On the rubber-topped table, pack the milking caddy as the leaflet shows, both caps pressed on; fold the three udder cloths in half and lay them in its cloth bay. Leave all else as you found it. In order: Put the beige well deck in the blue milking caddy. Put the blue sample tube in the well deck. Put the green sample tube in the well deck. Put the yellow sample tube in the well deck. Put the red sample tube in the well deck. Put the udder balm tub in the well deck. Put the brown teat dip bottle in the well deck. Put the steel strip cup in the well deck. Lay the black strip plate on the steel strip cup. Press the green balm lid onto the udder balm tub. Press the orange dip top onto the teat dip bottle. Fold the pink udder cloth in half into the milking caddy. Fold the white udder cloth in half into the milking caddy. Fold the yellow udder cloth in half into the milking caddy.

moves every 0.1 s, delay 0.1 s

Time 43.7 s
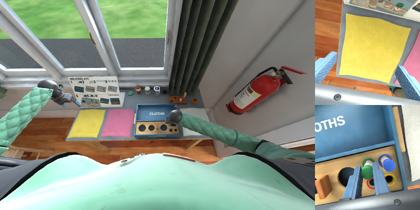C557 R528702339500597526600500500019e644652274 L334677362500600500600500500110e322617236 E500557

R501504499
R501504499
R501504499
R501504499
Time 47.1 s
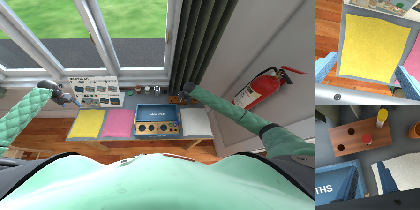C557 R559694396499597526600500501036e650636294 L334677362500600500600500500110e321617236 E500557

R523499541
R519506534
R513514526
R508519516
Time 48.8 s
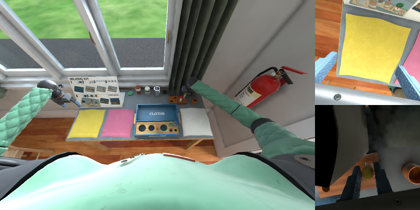C557 R568705414500597526600500501020e644637300 L334677362500600500600500500110e321617235 E500557

R501499499500500500494
hold
R501499499500500500494
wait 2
R501491499e499496506
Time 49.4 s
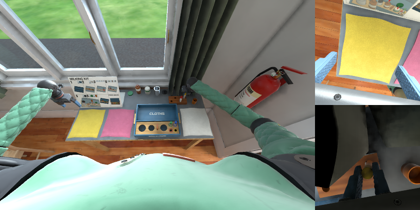C557 R568705414500597526600500501019e644637300 L334677362500600500600500500110e321617235 E500557

R501482499e501493507
R501474499e502493507
R501470499e502493507
R501468500e502492508
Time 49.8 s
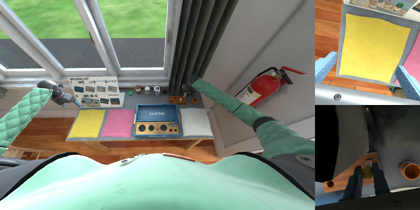C558 R567696414500597526600500501019e647634301 L334677362500600500600500500110e321617235 E500557

R500467499e502491508
R499468494e503492507
R498468489
R494472479
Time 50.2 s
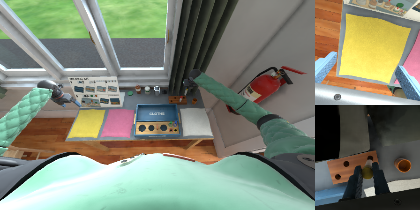C558 R567682412500597526600500501019e650630302 L334677362500600500600500500110e321617235 E500557

R490479468
R487488459
R487496455
R485500453
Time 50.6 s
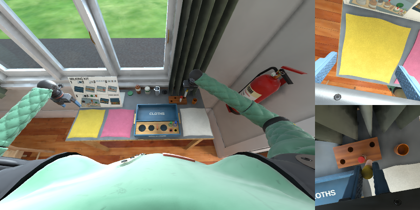C557 R561676394500596526600500501019e654629296 L334677362500600500600500500110e321617236 E500557

R485500455
R485500453e504504487
R486500453e504503487
R486499454e502505488
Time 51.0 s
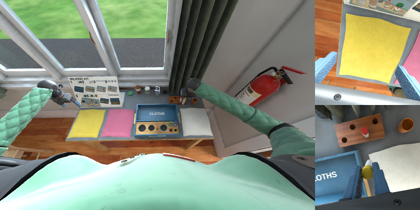C557 R555676377500596526600500501019e657631289 L334677362500600500600500500110e321617236 E500557

R485500453
R486499454
R486499454
R485499454
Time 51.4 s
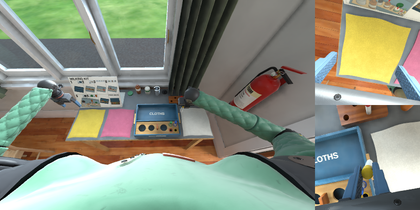C557 R548676357500596526600500501019e658634282 L334677362500600500600500500110e321617236 E500557

R485500453
R486500453e496509489
R486500455e495509490
R487504459e494511489
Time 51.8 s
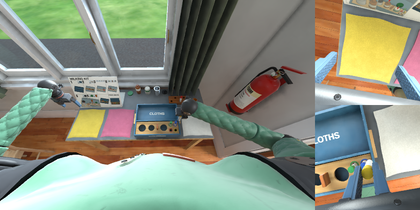C557 R541677337500597526600500501019e657638276 L334677362500600500600500500110e321617236 E500557

R489510466
R494516477
R498520490
R500522497
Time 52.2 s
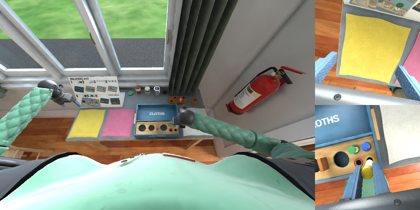C557 R538683328500597526600500501019e656642271 L334677362500600500600500500110e322617237 E500557

R500521499
R501517499
R501512499
R502506499
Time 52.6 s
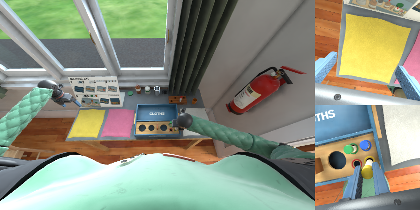C557 R538691328500597526600500501019e655643268 L334677362500600500600500500110e321617237 E500557

hold
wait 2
R500500499
R500502500
R500504500
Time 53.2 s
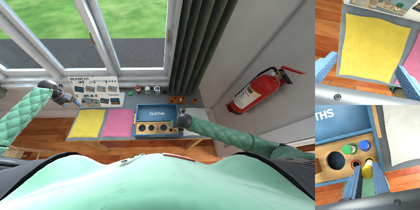C557 R538692328500597526600500501019e655643268 L334677362500600500600500500110e322618237 E500557

R500504499
R501504499
R501505499
R501505499
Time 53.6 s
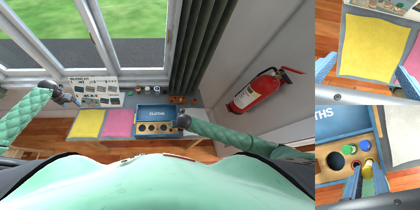C557 R537694328500597526600500501019e655644267 L334677362500600500600500500110e322617237 E500557

R501504499
R501504499
R501504499
R501504499e499500504
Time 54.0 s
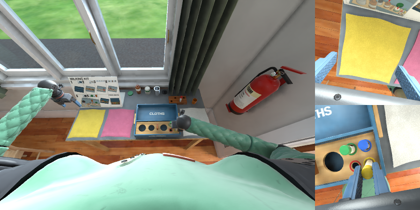C557 R537697328500597526600500501019e655644267 L334677362500600500600500500110e322617237 E500557

R501504499
R501505499
R501505499
R501504499
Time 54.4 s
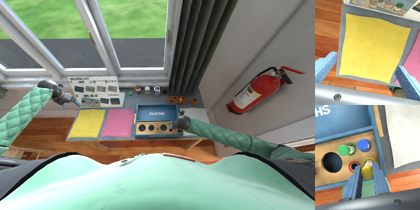C557 R537699328500597526600500501019e655644267 L334677362500600500600500500110e321617237 E500557

R501504499
R501504499
R500504499
R500504499
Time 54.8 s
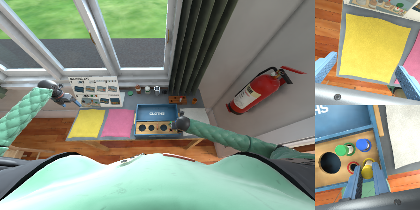C557 R538701328500597526600500501019e654644266 L334677362500600500600500500110e321617237 E500557

R501504499
R501504500
R501505500
R501505499
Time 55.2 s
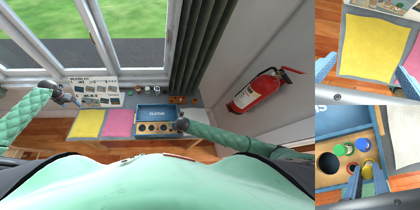C557 R537704328500597526600500501019e654645266 L334677362500600500600500500110e321617237 E500557

R501504499
R501499499
hold
hold
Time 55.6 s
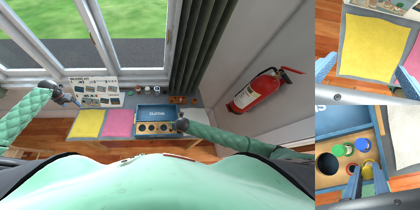C557 R537704328500597526600500501019e654645266 L334677363500600500600500500110e322618237 E500557

hold
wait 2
R501499499500500500510
hold
hold
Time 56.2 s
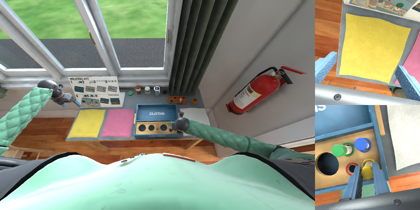C557 R537704328500597526600500501022e654645266 L334677362500600500600500500110e322617237 E500557

hold
hold
hold
R501490499
R501481501
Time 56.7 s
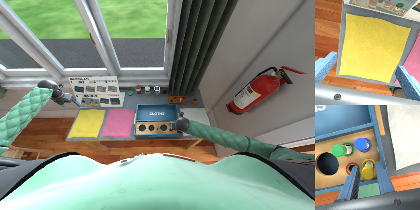C557 R537704328500597526600500501029e654645266 L334677362500600500600500500110e321617237 E500557

R503476508
R505475517
R510483531
R513493543500500500503e500492523
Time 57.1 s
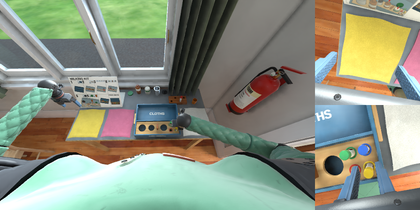C557 R539694333500597526600500501029e655642271 L334677363500600500600500500110e322617237 E500557

R514498548e499492524
R513498548501500500504e497494522
R513498548
R514498548
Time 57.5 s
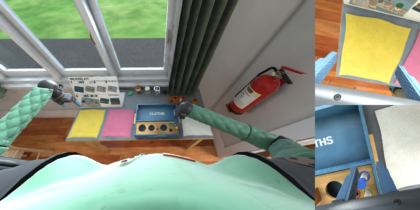C557 R545694357500597526600500501033e655639279 L334677362500600500600500500110e321617236 E500557

R514498548
R514498548500500500503
R514498549e492496524
R514498548e491495524
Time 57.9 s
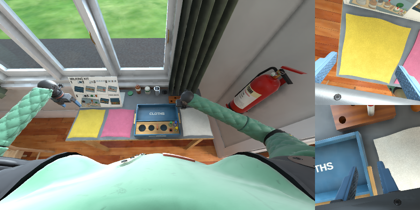C557 R551693378500597526600500501036e652637288 L334677362500600500600500500110e321617236 E500557

R513498547e490496523
R513499547e488498523
R511506539e487501519
R509512532e487504515
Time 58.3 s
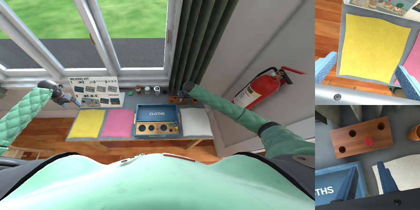C557 R556695398500597525600500501036e648636297 L334677362500600500600500500110e321617236 E500557

R505518519e488506509
R502520510
R501518504
R501513501
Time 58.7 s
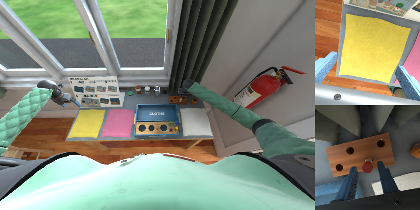C557 R557703404500597525600500501036e644638299 L334677362500600500600500500110e321617235 E500557

R501506500501500501500
hold
hold
hold
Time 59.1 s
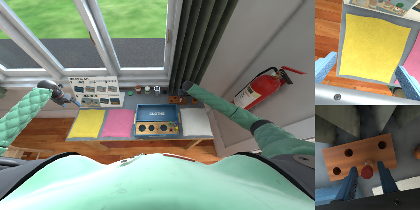C557 R557705404499597526600500501036e644639298 L334677362500600500600500500110e321617236 E500557

R501499499500500500494
hold
hold
R500499499500500499494
hold
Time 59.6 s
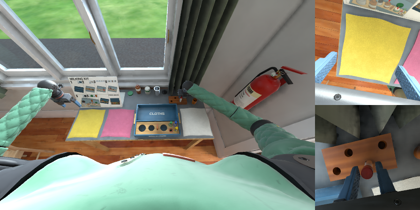C557 R557705404500597526600499501024e644639298 L334677362500600500600500500110e321617236 E500557

R501499499500500500494
hold
R501499499500500500494
hold
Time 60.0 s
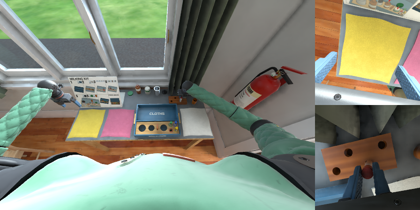C557 R557705404500597526600499501019e644639298 L334677362500600500600500500110e321617236 E500557

R501499499500500500494
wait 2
R501491499
R501482499
R501473500
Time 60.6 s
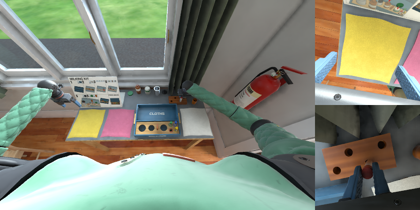C557 R557701404500597526600499501019e645638299 L334677362500600500600500500110e321617235 E500557

R501470499
R500468499
R501468498
R499467495e504490508
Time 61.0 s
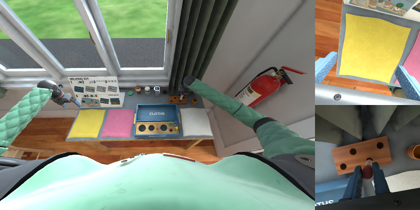C557 R557688404500597526600499501019e647635300 L334677362500600500600500500110e321617235 E500557

R497468489
R493473478
R489481468
R486489460
